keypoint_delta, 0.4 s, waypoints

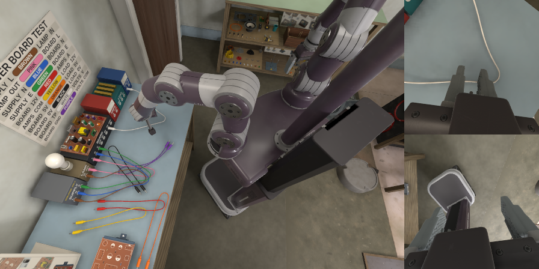R 480 646 683, 0 100 0, 97 0 24, 94. L -241 790 496, -12 86 49, 97 -1 25, 24. Base. Camera 872, 3 90 44, 100 -4 0

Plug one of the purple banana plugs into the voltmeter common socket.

R500500500500500500500500500 L514501449540501490528501516 B500500500
